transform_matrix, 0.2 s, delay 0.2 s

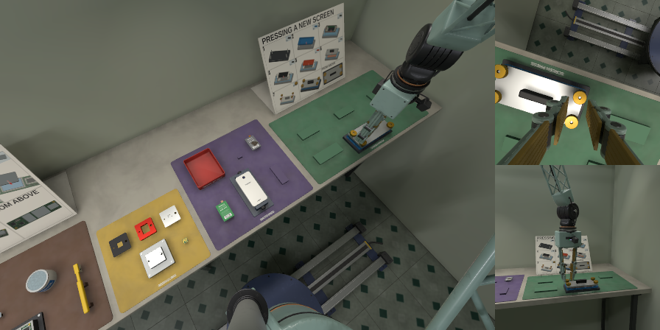R 649 368 82, 0 0 -100, -100 -9 0, 34. Base. Camera 19 260 742, 28 36 -89, 79 -61 0
matrix: 0.090 -0.996 0.001 0.649 -0.996 -0.090 0.003 0.368 -0.003 -0.002 -1.000 0.082; gripper: 0.034
base: 0.000 0.000 0.000

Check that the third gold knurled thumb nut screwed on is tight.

matrix: 0.583 -0.812 0.000 0.650 -0.812 -0.583 0.001 0.383 -0.001 0.000 -1.000 0.082
